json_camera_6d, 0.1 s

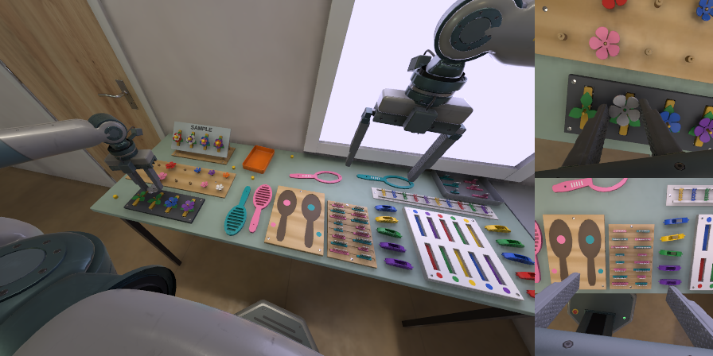R 269 -26 425, 0 68 74, 93 27 -25, 128. L -446 35 691, 0 67 74, 100 -7 6, 45. Base. Camera 592, 0 -67 -74
{"right": {"position": [0.269, -0.026, 0.425], "rotation": [0.365, -0.686, 0.630, 0.931, 0.268, -0.247], "gripper": 0.128}, "left": {"position": [-0.446, 0.035, 0.691], "rotation": [-0.086, -0.737, 0.670, 0.996, -0.066, 0.056], "gripper": 0.045}, "base": [0.000, 0.000, 0.000]}

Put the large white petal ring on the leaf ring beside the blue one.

{"right": {"position": [0.269, -0.026, 0.425], "rotation": [0.365, -0.686, 0.630, 0.931, 0.269, -0.246], "gripper": 0.128}, "left": {"position": [-0.445, 0.042, 0.687], "rotation": [-0.086, -0.737, 0.670, 0.996, -0.066, 0.056], "gripper": 0.042}, "base": [0.000, 0.000, 0.000]}
